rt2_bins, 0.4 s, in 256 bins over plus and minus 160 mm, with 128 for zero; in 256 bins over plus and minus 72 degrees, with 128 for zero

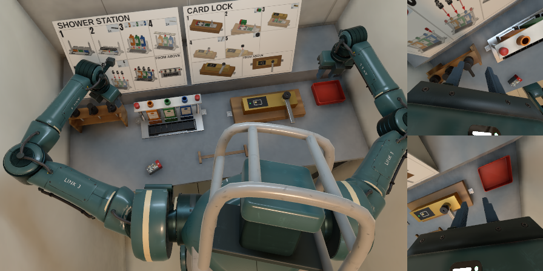R 581 -357 190, 1 0 -100, 0 -100 0, 34. L 478 430 191, 9 0 -100, -56 -82 -5, 50. Base. Camera 8 100 1089, 35 0 -94, 0 -100 0

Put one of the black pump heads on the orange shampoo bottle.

0 128 128 128 128 128 128 176 130 144 128 126 135 187 140 128 128 128
